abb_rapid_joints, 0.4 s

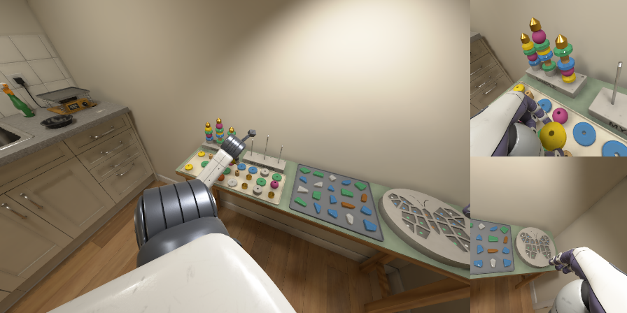R joints 117 15 -78 101 -98 101 -96, 477 31 424, 0 0 -100, 100 0 0, 96, tips 15 -12 123, 21 106 124, 4 106 125, -13 107 122, -28 104 102. L joints -11 31 38 122 3 -101 78, 353 597 99, 32 5 -94, 15 -99 0, 22, tips 15 -21 124, 15 -71 126, 6 -44 64, -10 -41 57, -22 -41 52. Torso joints 687. Base. Head 63 40. Camera 89 76 609, 35 68 -64, 89 -46 0
T_ROB_R: MoveAbsJ [116.6,15.1,-77.7,101.0,-98.2,101.2,-96.0], vmax, fine, tool0;
T_ROB_R: g_MoveTo 96.0;
T_ROB_R: Set_thumb [14.9,-12.0,123.1];
T_ROB_R: Set_index [21.1,105.6,124.2];
T_ROB_R: Set_middle [3.9,106.3,125.3];
T_ROB_R: Set_ring [-12.5,106.7,121.6];
T_ROB_R: Set_little [-28.1,104.4,102.2];
T_ROB_L: MoveAbsJ [-11.1,31.4,37.9,121.8,3.0,-101.3,77.9], vmax, fine, tool0;
T_ROB_L: g_MoveTo 21.9;
T_ROB_L: Set_thumb [15.2,-20.7,124.1];
T_ROB_L: Set_index [15.0,-71.4,125.5];
T_ROB_L: Set_middle [6.3,-43.8,63.8];
T_ROB_L: Set_ring [-9.7,-40.8,57.1];
T_ROB_L: Set_little [-21.8,-41.3,51.7];
Set_torso [687.0];
Set_base [0.0,0.0,0.0];
Set_head [62.7,39.8];

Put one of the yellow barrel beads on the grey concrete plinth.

T_ROB_R: MoveAbsJ [116.5,15.2,-77.8,101.2,-98.3,101.1,-95.9], vmax, fine, tool0;
T_ROB_L: MoveAbsJ [6.0,37.4,22.2,115.4,1.2,-108.1,80.0], vmax, fine, tool0;
T_ROB_L: g_MoveTo 7.3;
T_ROB_L: Set_thumb [16.1,-31.4,122.3];
T_ROB_L: Set_index [16.4,-59.8,123.3];
T_ROB_L: Set_middle [6.3,-44.8,62.2];
T_ROB_L: Set_ring [-10.7,-43.5,55.5];
T_ROB_L: Set_little [-21.6,-41.8,51.2];
Set_base [-0.1,-0.2,0.0];
Set_head [62.6,39.7];
